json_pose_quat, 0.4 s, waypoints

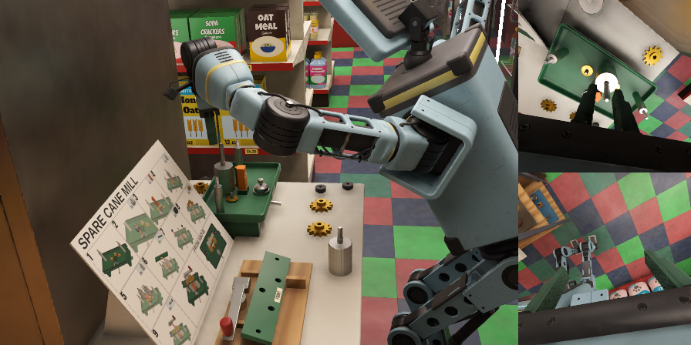R 293 -318 298, 0 0 -100, 0 -100 0, 110. L 558 321 210, -3 -2 -100, 57 -82 0, 24. Base. Camera -130 1450 741, 40 -80 -44, -91 -42 -7
{"right": {"position": [0.293, -0.318, 0.298], "rotation": [0.000, -1.000, 0.000, 0.000], "gripper": 0.110}, "left": {"position": [0.558, 0.321, 0.210], "rotation": [0.007, 0.954, 0.299, -0.019], "gripper": 0.024}, "base": [0.000, 0.000, 0.000]}

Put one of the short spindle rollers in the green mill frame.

{"right": {"position": [0.293, -0.318, 0.299]}, "left": {"position": [0.566, 0.333, 0.206], "rotation": [0.032, 0.863, 0.504, -0.013]}}
